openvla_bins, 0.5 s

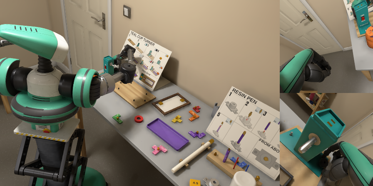R -175 -183 1922, -7 78 62, -80 -42 44, 14, tips 7 27 124, 26 68 126, 6 45 70, -10 42 61, -21 41 55. L -555 -225 1691, -6 78 62, -36 56 -75, 0, tips 14 -44 124, 21 -54 126, 4 -53 125, -13 -51 122, -27 -53 109. Base. Camera 1068, 6 -79 -61

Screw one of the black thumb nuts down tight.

128 128 128 128 128 128 0 140 140 127 122 114 124 128 128 128 128 128 128 128 128 128 128 128 128 128 128 128 0 128 128 128 128 128 128 128 128 128 128 128 128 128 128 128 128 128 128
